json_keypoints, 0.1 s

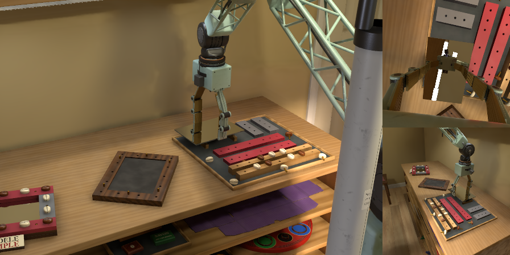R 1000 -163 846, 1 0 -100, -100 -8 -1, 137. Camera -496 745 1681, 79 -44 -43, -48 -88 1
{"arm": {"points": [998.3, -164.0, 966.0, 1077.8, -156.8, 846.9, 921.2, -170.1, 845.2]}}

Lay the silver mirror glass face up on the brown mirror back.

{"arm": {"points": [983.4, -112.6, 972.0, 1057.5, -96.0, 852.2, 909.5, -128.5, 851.9]}}
